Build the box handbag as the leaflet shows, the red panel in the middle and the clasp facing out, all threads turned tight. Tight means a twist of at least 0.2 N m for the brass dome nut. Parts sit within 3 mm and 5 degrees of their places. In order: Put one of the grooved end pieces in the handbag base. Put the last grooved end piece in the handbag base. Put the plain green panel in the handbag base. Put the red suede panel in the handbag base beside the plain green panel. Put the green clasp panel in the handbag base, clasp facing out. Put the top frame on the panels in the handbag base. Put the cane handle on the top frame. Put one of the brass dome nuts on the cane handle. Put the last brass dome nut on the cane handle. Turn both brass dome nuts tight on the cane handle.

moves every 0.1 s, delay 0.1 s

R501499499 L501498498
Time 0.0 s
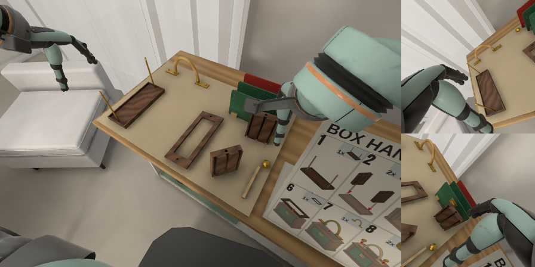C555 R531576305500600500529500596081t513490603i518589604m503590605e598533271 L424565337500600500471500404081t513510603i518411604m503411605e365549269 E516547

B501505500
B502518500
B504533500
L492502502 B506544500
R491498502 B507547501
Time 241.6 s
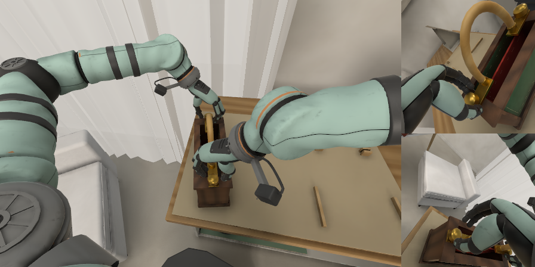C550 R496590295500600500409501541031t512518604i520561605m506561605e583522263 L495599347500600499406501535031t513483604i520439605m506439605e410549325 E527542

R499499502t501497500i500502500m500502500
R498499505
R498499504
R500499501501500501500
hold
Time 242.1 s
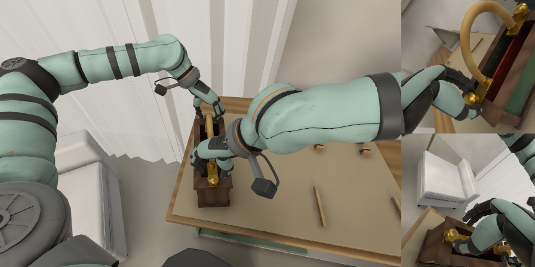C550 R495591297500600500409500541035t513515604i520563605m506563605e582522264 L495599347500600499406501535031t513483604i520439605m506439605e410549325 E527542

hold
R501507498 L501498501501500500500
R500516498 L501498504
R500519499 L501499503
R501517499
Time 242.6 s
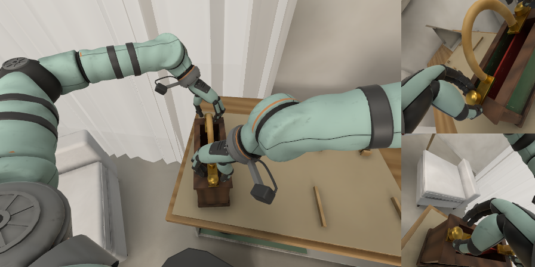C549 R496595297500600500409500541036t513515604i520563605m506563605e582525265 L495599348500600500406500535031t513483604i520439605m506439605e410549325 E527542

R501509498
hold
R500499498
Rt500503500i500498500m500497500 Lt500498500i500502500m500501500
Rt500502500i500500501m500499500 Lt500497500i500501500
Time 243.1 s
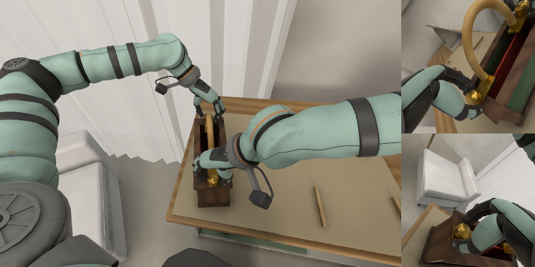C549 R496599297500600500409500541035t513515604i520563605m506563605e582528266 L495599348500600500406500535031t513482604i520439605m506439605e410549325 E527542

Rt500506499i500498500m500497499 Lt500499500i500501500
Rt500502500i500497500m500498500 Lt500497500i500501500m500501500
Rt500503500i500498500m500498500 Lt501493499i500504500m500504500
Rt500499501i500499500 Lt500499500i500501500m500501500
Rt500502500i500499500m500499500 Lt500503500i500499500
Rt500507499i500496499m500496499
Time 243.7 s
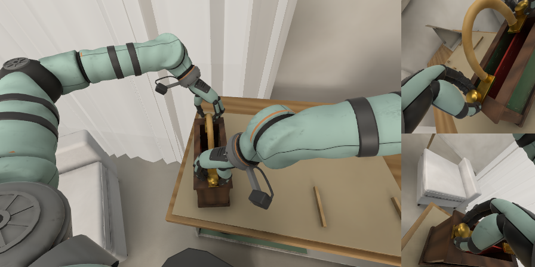C550 R496599297500600500409500541028t513519604i520560605m506560605e582528266 L495599348500600500406500535024t513478604i520442605m506442605e410549325 E527542

Rt499500500i500499500m500500501
Rt500498501m500501501
hold
Rm500501500
Ri500501500
R500499498500501500500t500499500m500501500 L501498499501491501500i500499500m500498500
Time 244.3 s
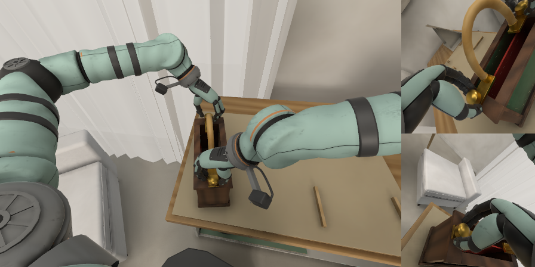C550 R496599297500600500409500541028t513519605i520559605m506559606e582528266 L495599348500600500406500535028t513481604i520440605m506441605e410549325 E527542

R500499497500503500500i500501500 L501498499501474501500
R500498497501503500500 L500498498500463500500
L500498498500461499500
R500499498i500501500 L500498498501460499500
L501498498501459500500
